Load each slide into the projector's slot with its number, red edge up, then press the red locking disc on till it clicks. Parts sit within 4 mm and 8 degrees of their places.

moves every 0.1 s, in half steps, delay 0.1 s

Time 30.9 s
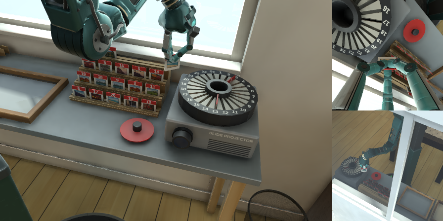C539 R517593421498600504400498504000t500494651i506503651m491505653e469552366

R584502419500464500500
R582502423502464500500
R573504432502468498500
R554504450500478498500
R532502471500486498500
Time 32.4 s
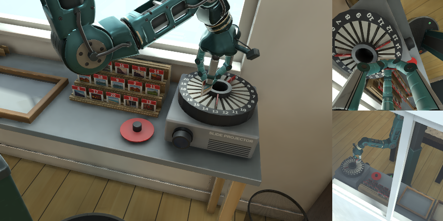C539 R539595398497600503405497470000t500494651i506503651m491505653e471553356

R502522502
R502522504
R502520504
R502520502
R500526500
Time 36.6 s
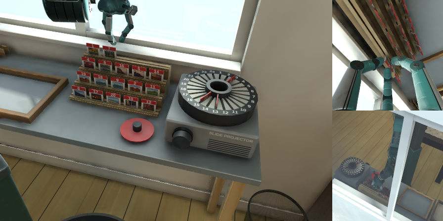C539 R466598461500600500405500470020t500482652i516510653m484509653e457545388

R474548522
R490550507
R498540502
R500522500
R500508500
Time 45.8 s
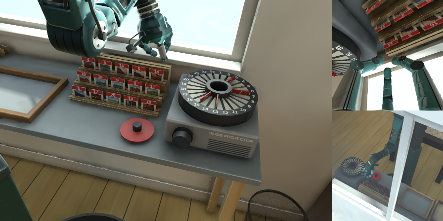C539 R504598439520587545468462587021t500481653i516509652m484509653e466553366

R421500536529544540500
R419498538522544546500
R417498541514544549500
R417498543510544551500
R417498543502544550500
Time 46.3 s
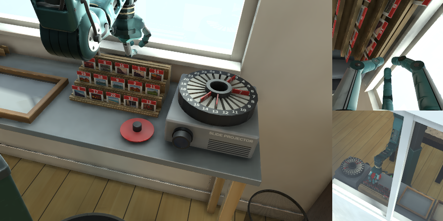C539 R483597448513580558519440578021t500481653i516509652m484509653e464553366

R421498540492544549500
R423496542481544546500
R427496542471544540500
R429496542464542533500
R431498539460544527500
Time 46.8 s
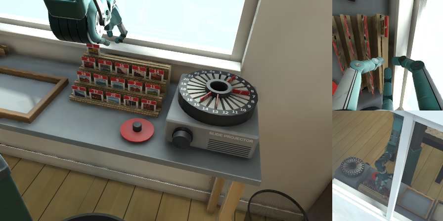C539 R462597458502589546568465564021t500481653i516509652m484509653e464549378

R435506537457546519500
R440516535455546512500
R452528526458540507500
R473538516466530503500
R490544507478520500500
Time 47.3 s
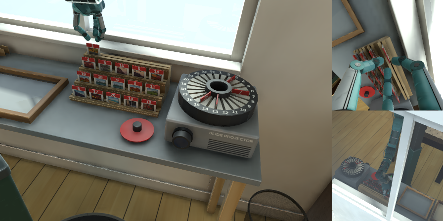C539 R446601466499599510592497538021t500481653i516509652m484509653e462537402

R500542500
R502532496
hold
R500502500
R500500500500500500500
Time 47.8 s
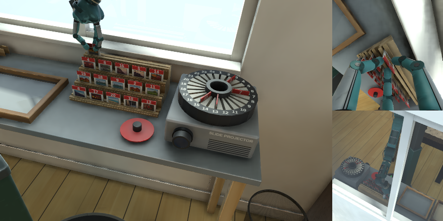C539 R445609467500600500595500530021t500481653i516509652m484509653e461530410

hold
hold
Rt500506500i496498500m505497500
hold
Rt500506500i496498500m505497500
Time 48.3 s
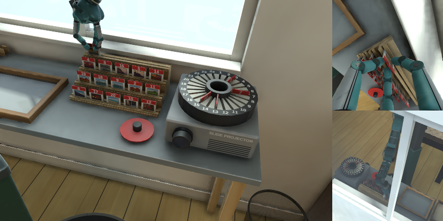C539 R445609467500600500595500530016t500484653i515509653m486508653e461530410

Rt500506500i496497500m505497500
Rt500506500i496497500m505497500
Rt500506500i495497500m505497500
Rt500502499i498499499m503499499
Rt500510494i487492491m513493491
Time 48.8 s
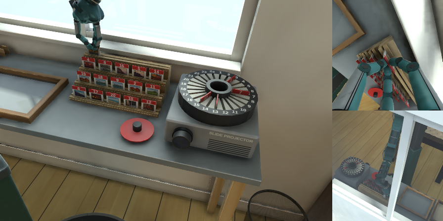C539 R445609467500600500595500530003t500492654i511506654m492505654e461530410

Rt500518488i476486482m523487482
Rt500523484i470483476m528484476
R500492502i472484477m528484476
R500476500t500522485i472484477
R506454498500508500500
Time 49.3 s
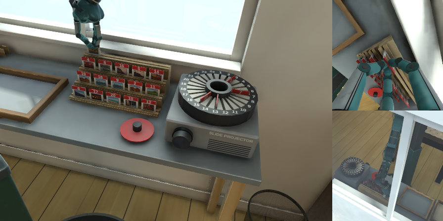C539 R445608467500600500595500530000t500494651i509505652m494503652e461530409

R519434492500522500500
R543434485502532500500
R572452474502538500500
R590474467500540500500
R600488464500540500500
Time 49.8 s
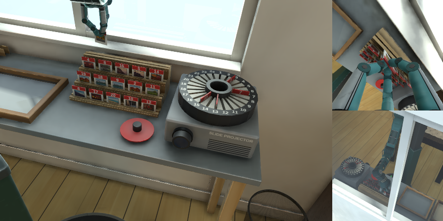C539 R455594463500600502600500507000t500494651i509505652m494503652e465538399

R600496464500538498500
R600500464500540498500
R598498466500540498500
R600498466500540498500
R600498466500538498500
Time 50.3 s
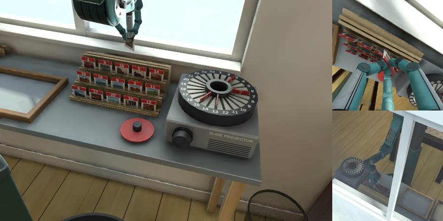C539 R481593454501600502596500472000t500494651i509505652m494503652e474544388

R600498464500538498500
R600496466500538498500
R600498466500540498500
R598498466500540498500
R598498464500538498500
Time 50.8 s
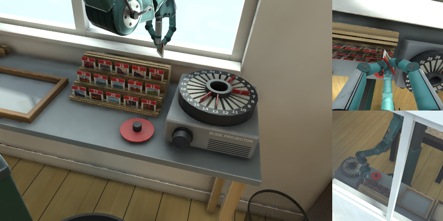C539 R507593445502600501581499441000t500494651i509505652m494503652e482546381

R600498464502538496500
R600500466500540496500
R598502466500538498500
R600502466500538498500
R598504466500538498500
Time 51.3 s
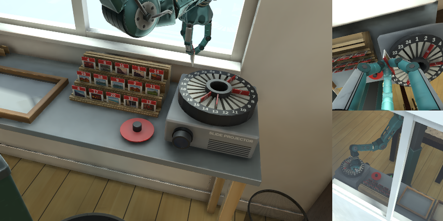C539 R532593436503600500556498417000t500494651i509505652m494503652e490544377

R594504467500538498500
R578502472500532498500
R557502480500522498500
R533500489500512498500
R512500495500506498500
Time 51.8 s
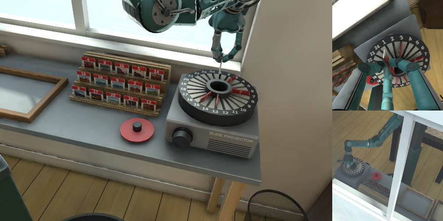C539 R552594428504600499531498405000t500494651i509505652m494503652e500540376

hold
R498500500
hold
R500502502
R500504502500498502500
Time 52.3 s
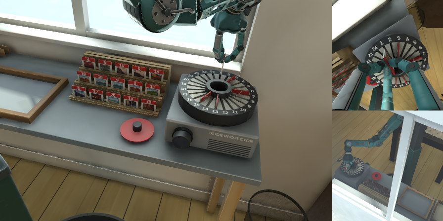C539 R553593428505600499530498405000t500494651i509505652m494503652e500540376

R502506504
R502508504502498504500
R500510502
R500516500
R500520498
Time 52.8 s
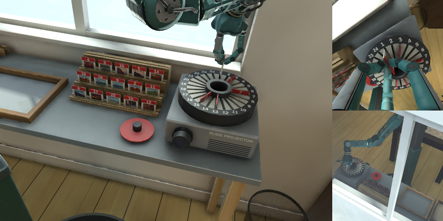C539 R553596429503600500531499405000t500494651i509505652m494503652e502539376

R498522496
R498522494
R500520496
R500522500
R500526502
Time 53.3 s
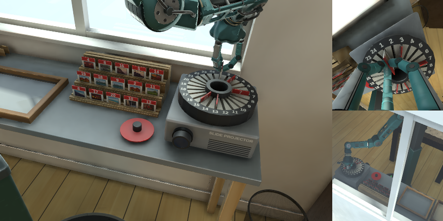C539 R553601428503600500531499405000t500494651i509505652m494503652e501540376

R500530502
R500526502
R500518502
R500508500500500500500
hold
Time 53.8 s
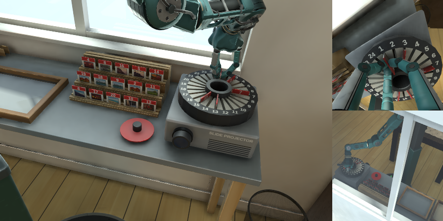C539 R553607428503600500531499405000t500494651i509505652m494503652e502539376

hold
Rt500512494i485491491m515491490
Rt500501500i499500500m501500500
Rt500499500i501500500m499500500
Rt500499499i501500499m499501499
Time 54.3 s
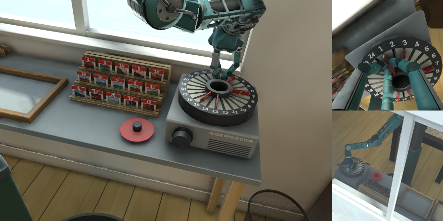C539 R553607428503600500531499405002t500493653i511506653m493504652e502539376

Rt500498499i501500499m499501499
Rt500498499i501501499m498501499
Rt500492500i506504499m493504500
Rt500491501i507504500m493504501
Ri504502501
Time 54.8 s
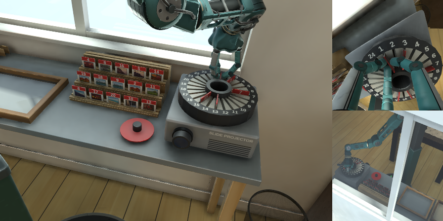C539 R553607428503600500531499405013t500486652i515509651m488507651e502539376

Ri500500501
R500492500
R500476500
R482464505500504500500
R451460514500514502500
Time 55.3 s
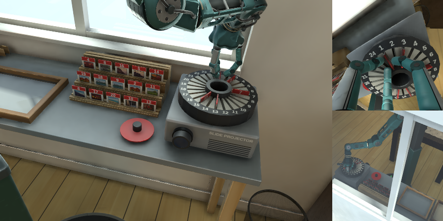C539 R553604429503600500531499405020t500482653i517510652m485509652e502539376

R419470522500522502500
R400484528500528502500
R392496530500528502500
R390502531500528502500
R392506530500530500500
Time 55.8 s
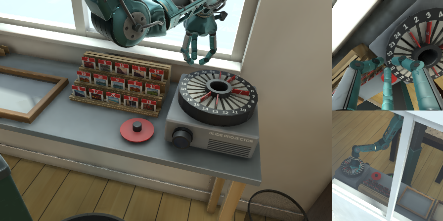C539 R530599435501600500510500401020t500482653i516509652m485509652e486547373

R394514528500530502500
R402526528500528502500
R416542525500526502500
R437554517500522502500
R465560509502518502500
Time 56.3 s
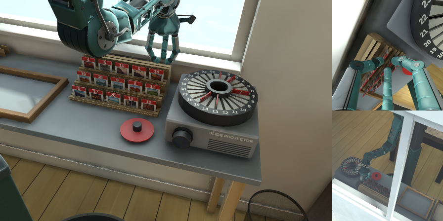C539 R506606442500600499485499401020t500482653i516509652m485509652e472552368

R488556503502510500500
R498548500500504500500
R500532500
R500514500
hold
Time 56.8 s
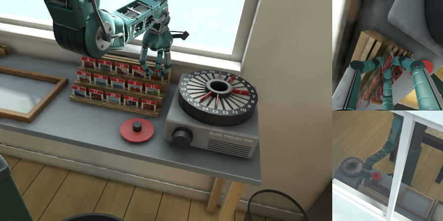C539 R503617443500600499479499402020t500482653i516509652m485509652e470552367

hold
Rt500505500i496498500m504498500
hold
Rt500505500i496497500m504498500
Rt500505500i496497500m504497500
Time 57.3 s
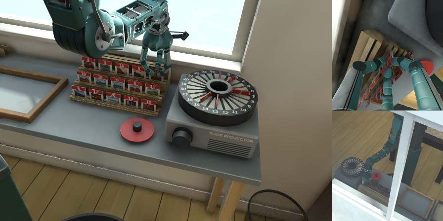C539 R503617443500600500479500402012t500486653i513508653m488507652e470552367

Rt500505500i496497500m504498500
Rt500503500i495497500m505497500
Rt500500499i495497499m500500499
Ri494497499m500500499
Rt500507497i494496496m507496496
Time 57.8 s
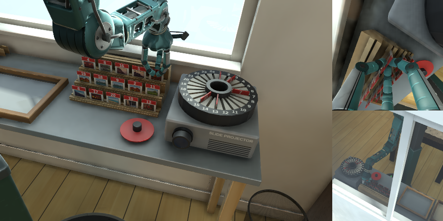C539 R503617443500600500479500402005t500488653i509505653m490506653e470552367

Rt500517492i484491489m519489489
Rt500525486i475486480m527484480
Rt500526483i473484477m528484477
R500492500m526484478
R500476500502500500500t500525484i474484478
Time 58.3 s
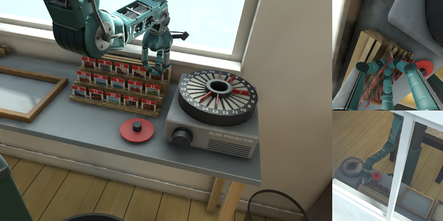C539 R503617443500600499479499402000t500490652i506503652m494503651e470552367

R500466500504486498500i475484478m526484478
R500464498506466498500
R502468496508448495500i475484478m526484478
R506466494508438493500i475484478m526484478
R508466493509434491500i475484479m526484478
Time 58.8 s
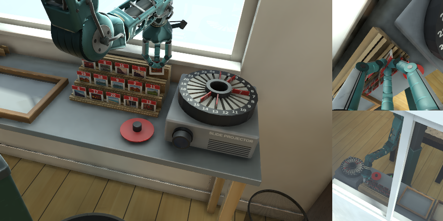C539 R503609442503600505506504400000t500490652i506503651m494503651e469552365

R509466491509434491500i475484479m526483478
R511468487509434487500i476484479m526483478
R513470483511436485500i476483479m525483478
R515474481511436483500i476483479m525483478
R518478479509436481500i476483479m525483478
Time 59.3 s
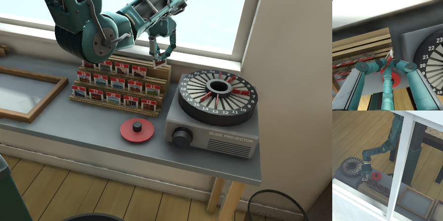C539 R506601439508598517560509421000t500490652i506503651m494503651e471552364

R520478478508438477500i476483479m525483478
R518482479510440473500i476483479m525483478
R518486477510440469500i476483479m525482478
R518486475508442467500i476482479m525482478
R518486475505444465500i477482479m525482478
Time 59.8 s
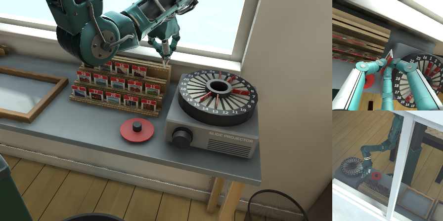C539 R511596434518593532593495465000t500490652i506503651m494503651e472553362

R520490474505446461500i477482479m525482478
R520492474505448458500i477482479m525482478
R520494476503450456500i477482480m525482478
R518496475498452454500i477482480m525481478
R520496474494454450500i477482480m524481478
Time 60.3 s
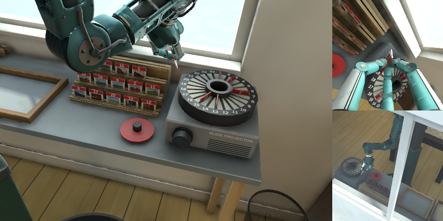C539 R516593427531583547591461509000t500490652i506503651m494503651e469554358

R520496474488454451500i477482480m524481478
R520498474480454453500i478481480m524481478
R522500476475456458500t500526484i478481480m524481478
R522502476471456458500i478481480m524481478
R522502476467456460500i478481480m524481478
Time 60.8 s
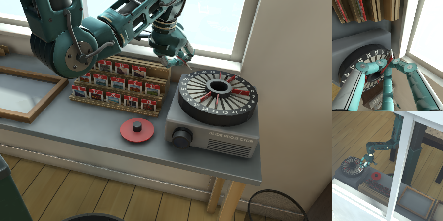C539 R522592421543575551557434549000t500490652i506503651m494503651e464554353

R522500474463458465500t500526483i478481480m524481478
R522500474459458469500i478481480m524481478
R522500474458456471500i478481480m524481478
R522500476454456477500i479481480m524481478
R522500478453456486500i479481480m524481478
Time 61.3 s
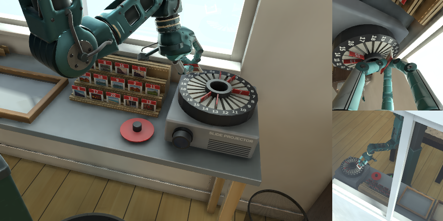C539 R528593414546578542512448584000t500490652i506503651m494503651e464554354

R523500480451456492500i479481480m523481478
R522500478452454498500i479481481m523481479
R522500478452452504500i479481481m523481479
R522498478454450508500i479481481m523481479
R522500478459448509500i479481481m523481479
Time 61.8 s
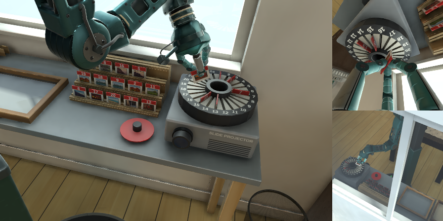C539 R533593407534591523471487595000t500490652i506503652m494503651e469553360

R522500478461446511500i479481481m523481479
R524500478465446513500i480481481m523481479
R522500478469444514500i480481481m523481479
R522500476473444516500i480481481m523480479
R520500478477446518500i480481481m523480479
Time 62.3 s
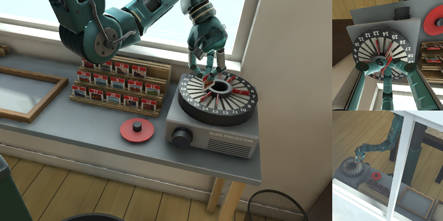C539 R539593401516599505430508571000t500490652i506503651m494503651e473552364

R517500483485456515500i480481482m523480479
R511500487491468511500i480480482m522480479
R506500494494482506500i480480482m522480479
R502500498i481480482m522480479
Ri481480482m522480480
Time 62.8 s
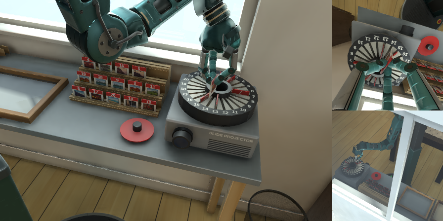C539 R542593398504600497411505546000t500490652i506503652m494503651e476552364

Ri481480482m522480480
Ri481480482m522480480
R500502498502498500500i481480482m522480480
R500510496502498502500i481480482m522480479
R500516496502498504500i481480482m522480479
R500520498i481480483m522480480
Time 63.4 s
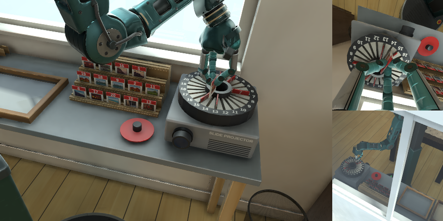C539 R542594397504600498411505545000t500490652i506503652m494503651e476552363

R500522500i482480483m521480480
R502522504i482480483m521480480
R502520504i482480483m521480480
R502520504i482480483m521480480
R500522500i482480483m521480480
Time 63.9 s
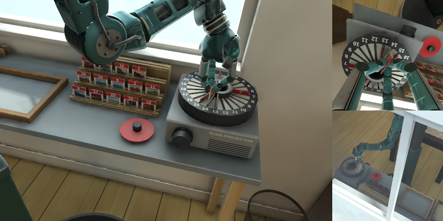C539 R542600398503600499411503545000t500490652i506503652m494503651e476552363

R498524498i482480483m521480480
R498520498i482480483m521480480
R498510498t500527482i482480483m521480480
Ri483479483m521480480
R500500500i483479483m521480480
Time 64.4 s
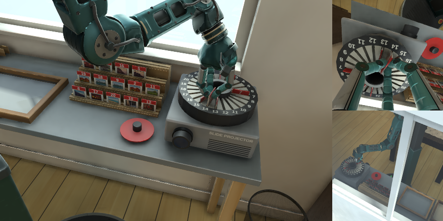C539 R542604397503600499411503545000t500490652i506503652m494503651e475552363

Ri483479483m521480480
Rt500514492i490491492m512490491
Rt500500501i499500500m501500500
Rt500499500i501500500m499500500
Rt500499500i501501500m499501500
Rt500499498i501501499m499501499
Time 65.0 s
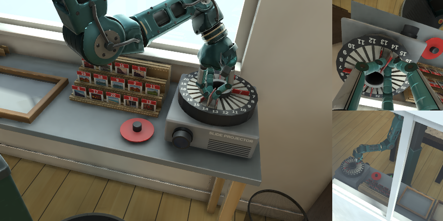C539 R542604397503600499411503545003t500488654i507504652m493504652e475552362

Rt500499499i502501500m498501500
Rt500494499i508505500m492505500
Rt500493499
Rt500496500m494503501
Rt500500501
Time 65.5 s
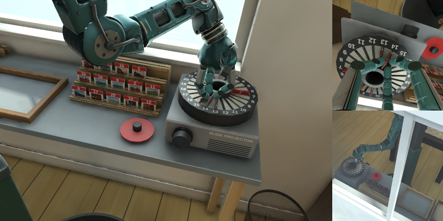C539 R542604397503600499411503545016t500482652i514508652m487508651e475552362

R498492502
R496476504t500501500
R477470520500502500500
R447474546500508500500
R423486568500510502500
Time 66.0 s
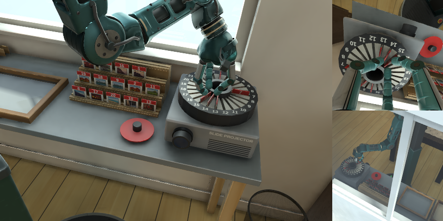C539 R540601399503600499411503546020t500482653i516509652m484509652e475552363

R414494577500512502500
R410500579502512502500
R412502579504512500500
R412504579506512500500
R412508579508512499500
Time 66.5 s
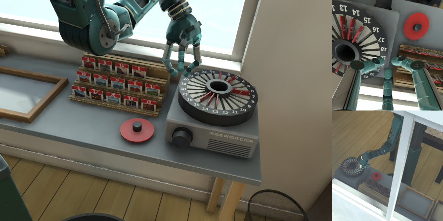C539 R519599418504600500416503554020t500482653i516509652m484509652e471551370

R412514579512512501500
R412518577514512501500
R415524573510512501500
R425532566504510504500
R444544552495508508500
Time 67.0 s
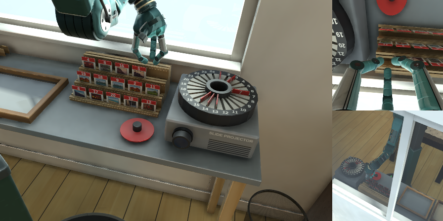C539 R496603438505600508423499563020t500482653i516509652m484509652e467549380

R467554535487508509500
R485554517487506507500
R494546504
R498532498498500502500
hold
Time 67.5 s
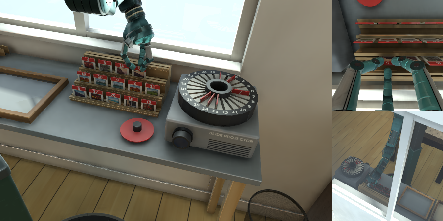C539 R488615446501600500426500568020t500482653i516509652m484509652e466542394

R500502500
hold
hold
Rt500505500i496498500m504497500
hold
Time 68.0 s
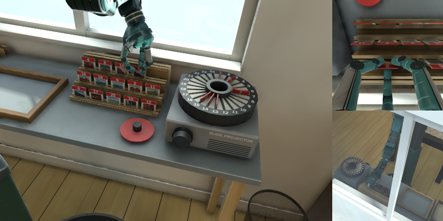C539 R488617446500600500426500568020t500482653i516509652m484509652e467541395

Rt500505500m505497500
Rt500505500i496498500m505497500
Rt500505500i496498500m505497500
Rt500505500m505497500
Rt500500499i496497500m501500499
